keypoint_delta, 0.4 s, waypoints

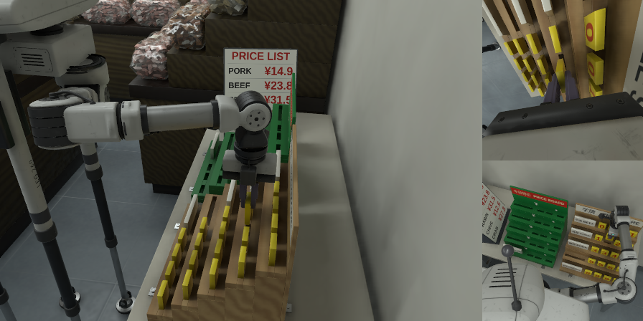R 33 527 653, 1 100 -1, 99 -1 -12, 11. Base. Camera 783, 2 54 84, 100 -3 0

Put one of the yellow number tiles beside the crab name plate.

R500464501511499498489499501
